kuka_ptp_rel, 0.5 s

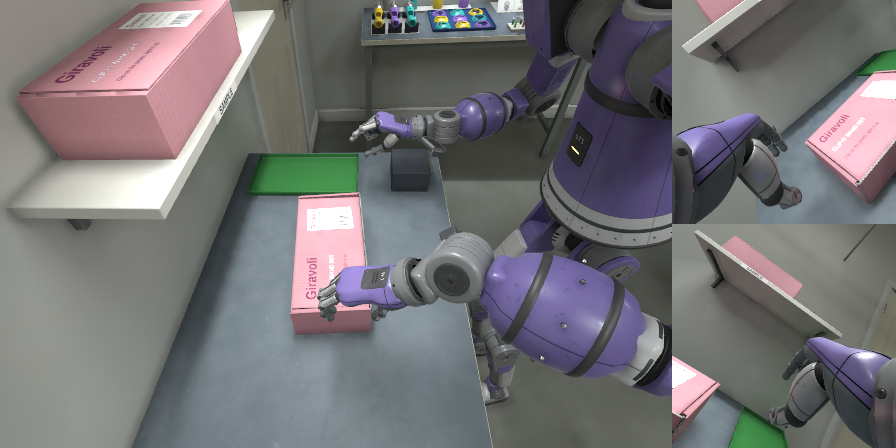R joints -12 30 -8 121 120 28 -96, 431 -259 984, 78 -8 -61, 61 -6 79, 29, tips 15 16 125, 15 78 125, 7 43 74, -10 40 66. L joints 51 63 -50 110 48 -48 29, 502 242 1013, 17 -6 -98, -93 31 -18, 57, tips 15 -11 124, 21 -83 125, 4 -83 125, -12 -83 122. Torso joints 527. Base. Camera 523 555 1552, 0 -69 -73, -100 7 -6

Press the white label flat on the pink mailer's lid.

END
